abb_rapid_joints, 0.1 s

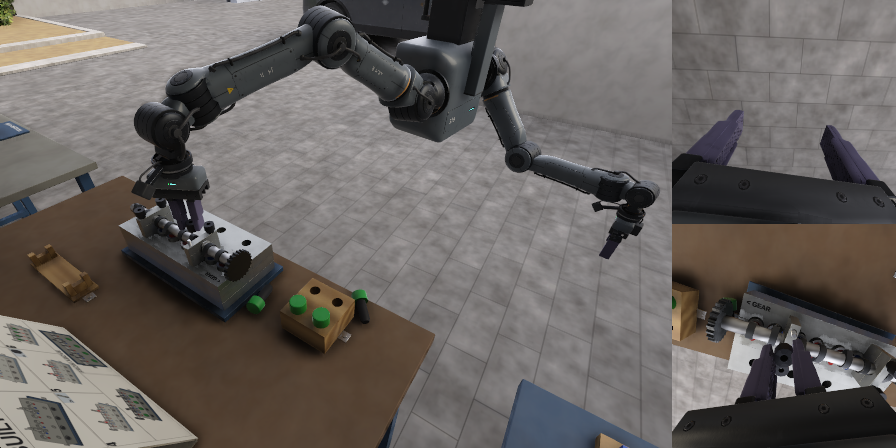R joints 11 129 -113 60 19 67 -35, -78 -865 1070, 0 0 -100, -78 -62 0, 23. L joints 34 -4 -5 64 1 -98 6, 615 183 747, 0 0 -100, 0 100 0, 94. Torso joints 357. Base. Camera 539 -1103 1526, -53 59 -61, 74 67 1
T_ROB_R: MoveAbsJ [10.7,128.6,-112.7,59.7,19.1,67.3,-34.9], vmax, fine, tool0;
T_ROB_R: g_MoveTo 22.8;
T_ROB_L: MoveAbsJ [34.0,-3.5,-5.4,63.7,0.8,-97.8,5.6], vmax, fine, tool0;
T_ROB_L: g_MoveTo 94.0;
Set_torso [357.4];
Set_base [0.0,0.0,0.0];

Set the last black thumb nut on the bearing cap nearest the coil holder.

T_ROB_R: MoveAbsJ [13.6,125.7,-114.9,56.1,18.5,67.6,-35.6], vmax, fine, tool0;
T_ROB_R: g_MoveTo 0.0;
T_ROB_L: MoveAbsJ [34.1,-3.5,-5.4,63.6,0.8,-97.7,5.6], vmax, fine, tool0;
Set_base [-0.1,0.0,0.0];
